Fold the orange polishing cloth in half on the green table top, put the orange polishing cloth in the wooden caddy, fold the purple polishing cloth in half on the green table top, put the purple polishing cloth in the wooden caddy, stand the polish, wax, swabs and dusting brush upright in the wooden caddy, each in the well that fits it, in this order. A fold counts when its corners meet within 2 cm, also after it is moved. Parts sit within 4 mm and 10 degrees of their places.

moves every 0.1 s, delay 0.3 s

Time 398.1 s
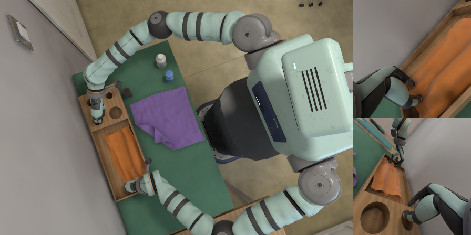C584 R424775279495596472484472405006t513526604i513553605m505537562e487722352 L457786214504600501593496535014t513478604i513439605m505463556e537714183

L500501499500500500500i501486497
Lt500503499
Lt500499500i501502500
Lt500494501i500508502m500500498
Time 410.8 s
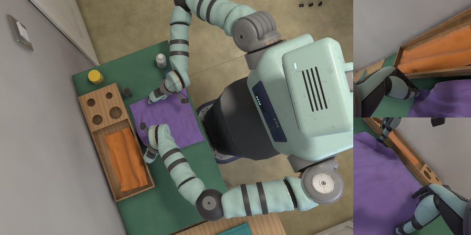C584 R479789300500600501406500466048t513498605i513581605m505537562e508732381 L473785243504600508541491591000t512465605i514458605m506462553e525709208

hold
hold
hold
hold
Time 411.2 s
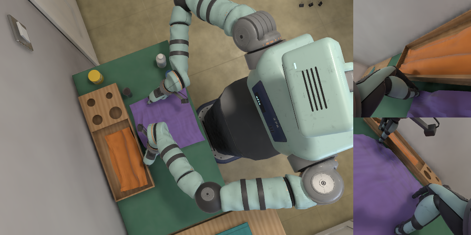C584 R479789300500600501406500466048t512498605i512581605m505537562e508732381 L472788240500600500533500594000t512465605i514458605m506462553e525711212

Lt501490497i501508497m500500502
Lt501501499i499497500m500500505
Lt501509499i499489500m500502507
Rt501501500 Lt501510499i498488500m500501507
Lt501509499i499489500m500500502
Ri501499500 Lt500504500i499495500m500500502
Li500499500m500500502
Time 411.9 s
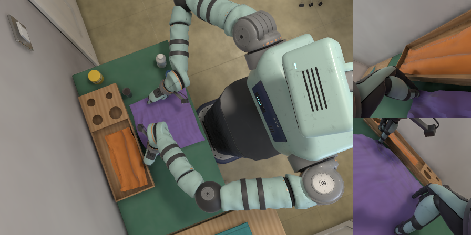C584 R479789300500600501406500466048t512498605i512581605m505537562e508732381 L472788240500600499533501594000t512468605i514455605m506463557e525711213

Rt501501500i500499500
hold
L502498499
L502497499
L501495499
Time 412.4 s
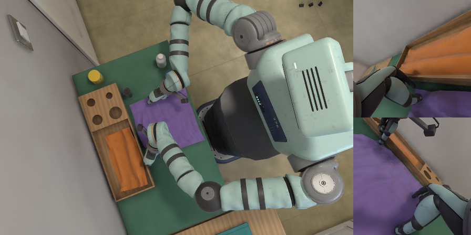C584 R479789300500600501406500466048t513498604i513581605m505537562e508732381 L472788240500600499533501594008t513475604i513446605m506464562e525711213

L501486499
L504477499500502500500t500503500i500497500
L512476502500508500500t500509500i500491500
L520481506500514500500t500514500i500486500
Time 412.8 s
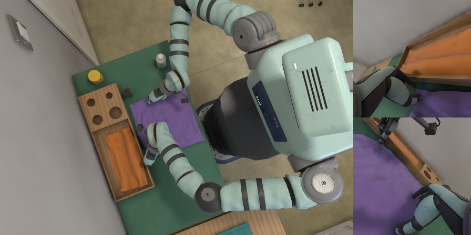C584 R479789300500600501406500466048t513498604i513581605m505537562e508732381 L472786239500600499533501594008t513475604i513446605m506464562e525711212

L524488509500517500500t500517500i500483500
L525494510500518499500t500518500i500483500
Rt501502500 L524496510501518499500t500514500i500487500
L524495510501518499500
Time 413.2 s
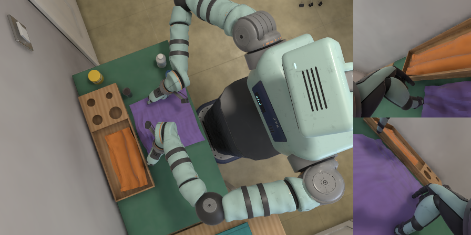C584 R479789300500600501406500466048t513498604i513581605m505537562e508732381 L478777241499600499547501588023t513485605i513435605m506464562e525703206

Rt500502500 L524495510500518500500
L524496510500518500500
L524496510500518499500
L524496510500518499500
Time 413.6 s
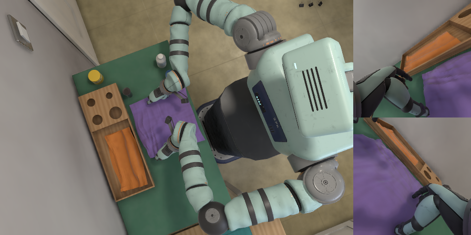C584 R479789300500600500406500466048t513498604i513581605m505537562e508732381 L488776246499600500569500572047t512502605i513420605m506464562e526700200

L524496509500518500500
L522496509500516500500
Rt501503501i500498501 L517497507500512500500
R501499500 L512497504500509499500
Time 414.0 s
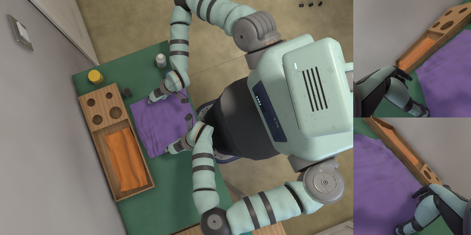C584 R479789300500600500406500466048t513498604i513581605m505537562e508732381 L498774250500600500587500550048t513502605i513420605m506464562e527700196

L507498502
L503499500501501500500
Rt502503500 L501499500
hold
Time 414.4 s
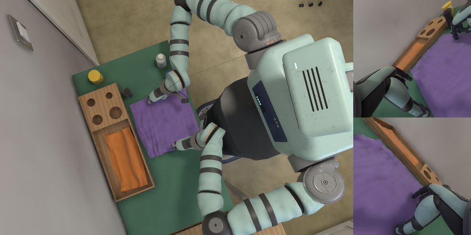C584 R479789300500600500406500466048t513498604i513581606m505537562e508732381 L505774253500600500594500534048t513502605i513420605m506464562e528699193

hold
Rt502502501
Ri500498500 L498503498
L492509496
Rt502501500 L487515495499500500500
